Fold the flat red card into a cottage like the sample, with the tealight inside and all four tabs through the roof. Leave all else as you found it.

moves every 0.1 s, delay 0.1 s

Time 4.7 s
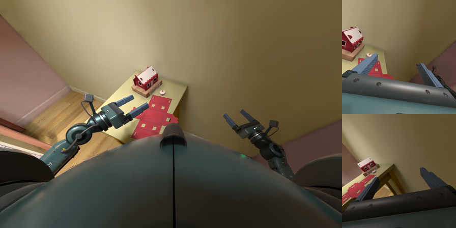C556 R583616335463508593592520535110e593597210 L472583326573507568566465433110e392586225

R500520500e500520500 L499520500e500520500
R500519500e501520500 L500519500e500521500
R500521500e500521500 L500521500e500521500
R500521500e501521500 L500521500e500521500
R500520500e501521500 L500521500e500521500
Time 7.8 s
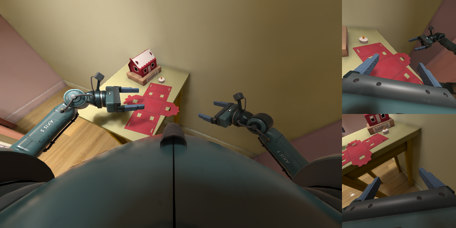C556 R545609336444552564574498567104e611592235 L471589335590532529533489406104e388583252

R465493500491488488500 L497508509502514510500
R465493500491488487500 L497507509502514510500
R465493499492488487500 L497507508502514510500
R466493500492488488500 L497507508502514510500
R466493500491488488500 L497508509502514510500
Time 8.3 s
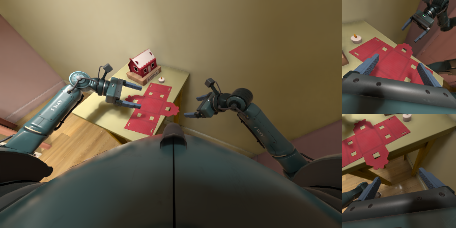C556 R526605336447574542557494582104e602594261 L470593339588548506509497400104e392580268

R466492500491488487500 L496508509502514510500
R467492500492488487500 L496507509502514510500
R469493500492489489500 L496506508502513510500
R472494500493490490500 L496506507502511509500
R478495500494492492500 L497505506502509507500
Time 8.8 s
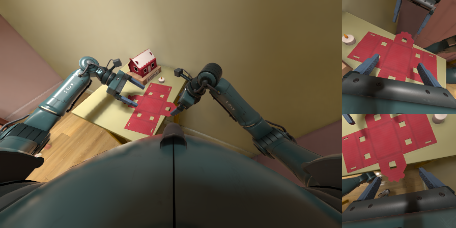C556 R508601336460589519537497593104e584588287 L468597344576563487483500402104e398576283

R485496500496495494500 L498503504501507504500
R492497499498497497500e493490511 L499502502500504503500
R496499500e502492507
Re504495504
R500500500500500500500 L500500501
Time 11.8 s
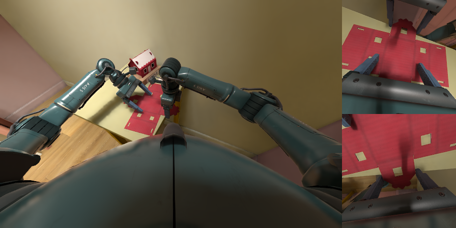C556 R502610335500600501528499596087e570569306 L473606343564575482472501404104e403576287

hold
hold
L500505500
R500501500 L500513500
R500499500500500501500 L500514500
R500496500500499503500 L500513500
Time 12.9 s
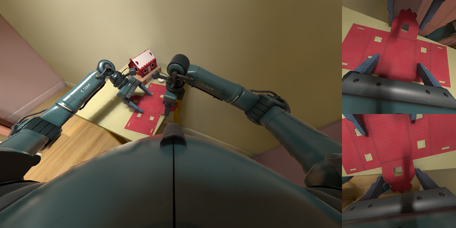C556 R500604336482598506528499596087e576570304 L472608343565574481471501404104e403577287

R471488509505500518500
R469497509505499519500
R470505509505500519500
R474512507504500518500
R479516506504500518500
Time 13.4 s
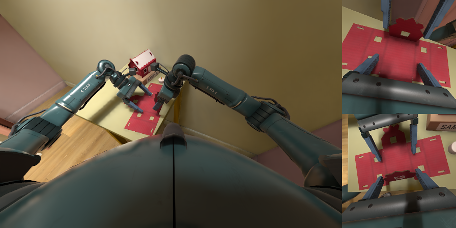C556 R486599340451586515528499596087e577576300 L473608343565574481471501404104e403577287

R486518504505499518500 L500509500
R491517502505499518500 L500502500
R496516501504500514500 L492495503501500503500
R499515500 L477487507502500506500
R500512499 L469486509504500510500
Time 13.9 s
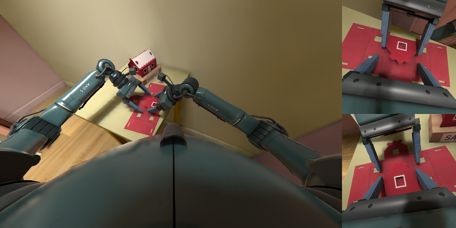C556 R480607341427565521527500596087e581587289 L471607343563575481471500404104e403576287

L473492508505500515500
L479497507505500516500
L484499506504500515500
L487500504503500513500
L491500503502500509500
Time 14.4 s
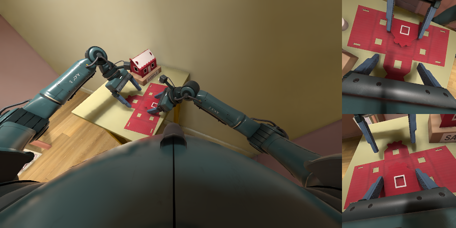C556 R480607342425562522528499596086e582588288 L458603347543590488471501404104e398568290

L495500502502500505500
R501510499499500498500 L498501501501500503500
hold
L500500501
hold
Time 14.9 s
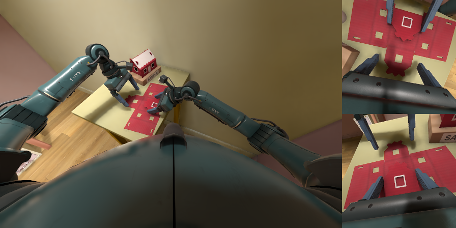C556 R480607342425562522528499596086e582588288 L456603348534594491471501404104e398567291

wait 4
L500501501
hold
hold
hold
L499504500501500505497
L498508501503500510500
L497511501504500514500
L496512501504500517497
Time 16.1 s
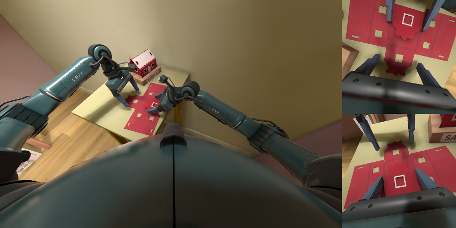C556 R480607342425562522528499596086e582588288 L456604348527596493471501404101e399566292

L497512501504500517500
L498510501504500514500
L498510500502500508500
L499509500
L500505500500500501500
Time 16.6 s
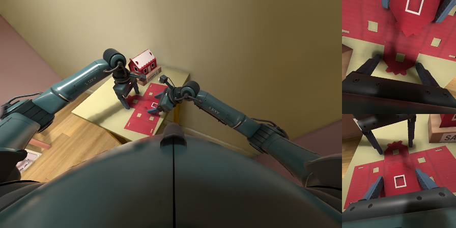C556 R480607342425562522528499596086e582588288 L454610348502600500471500404098e402566294

R500509499 L499505500499500500497
R500504500 L500504500
R500497500499500498518 L499504500499500500497
R502490499
R505484499500500499500 L499504499499500500497
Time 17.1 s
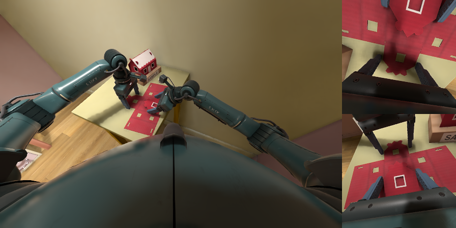C556 R480607342425563522528500596091e582588288 L454610349501600500471500404093e402566295

R508485498
R510487497 L500504499499500500497
R513489497
R513493497500500499500 L500504499499500499497
R505505499499500495500
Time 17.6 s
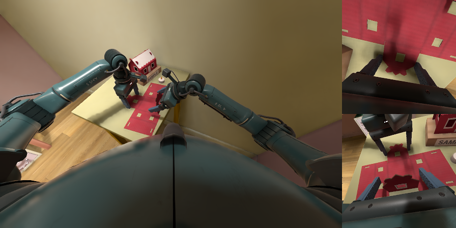C556 R484599340426564522528499596104e586585289 L454610349501600500471500404088e402566295

R497517501497500491500
R492521502497500490500 L500504499499500500500
R493520502497500491500
R496519502
R499517501 L500504499499500499500
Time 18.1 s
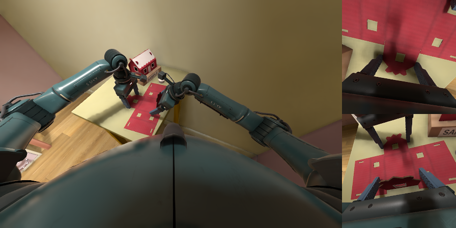C556 R484606340435574519528499596104e582584292 L454610349501600500471500404086e402566295

R501513500 L500500499499500498500
L501496499498500495500
L503489498496500489500
L507483498494500484500
R501513500499501497500 L513480496494500482500
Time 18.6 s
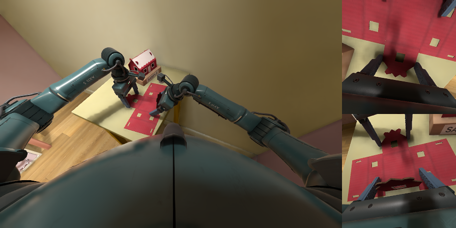C556 R483608341435573519527499596104e581584292 L455607349508600498471500404087e401565294

L520480494494500481500
L526486492494500481500
L530493491494500481500e506514497
L530502491494500481500e508519495
L528510492494500482500
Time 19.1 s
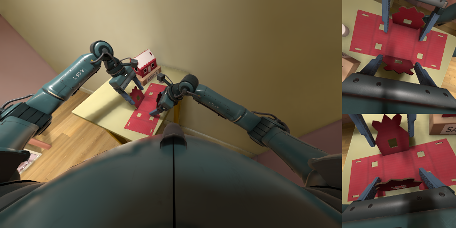C556 R483608341435574519527499596104e581584293 L465598345540591489471501404087e401568293

L522517494494500482500
R501512500 L516520495494499482500
R501506500 L509519497494499482500
R503498499499501498500 L504518499494500483500
R512487496501501502500 L501517500496500490500
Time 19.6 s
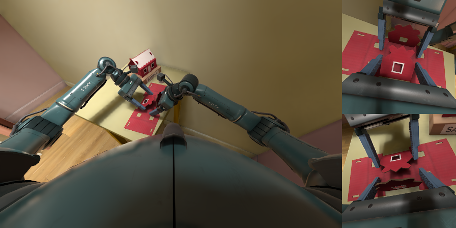C556 R483607341436574519527499596104e581584293 L476605342568571480471501404087e404578287

R522475494502500507500 L499514500
R530470492503500510500 L500514499
R530472495503501510497
R523482509501504506500
R516492524500507502497
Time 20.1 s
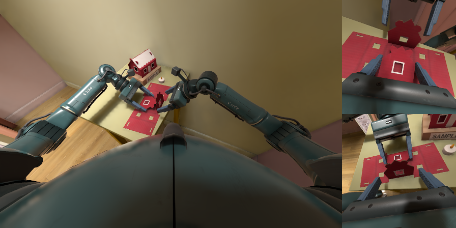C556 R495595338428565522529499596101e595582287 L476607342575562477471501404087e405580286

R511498532500508500500
R509499534500509500497
R506499534499510500500
R504499534499510500497
R502499534500509500500
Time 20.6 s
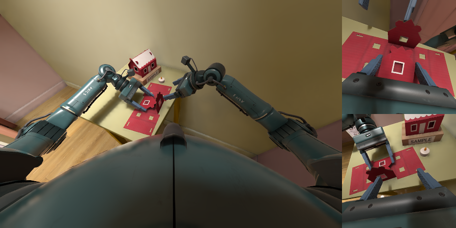C556 R501593353431564533543500590095e595580289 L476607342575562477471501404087e405580286

R500499535500510500497
R496498534500510500500
R494499533500509500497
R493500530500508500500
R493500525500507500497
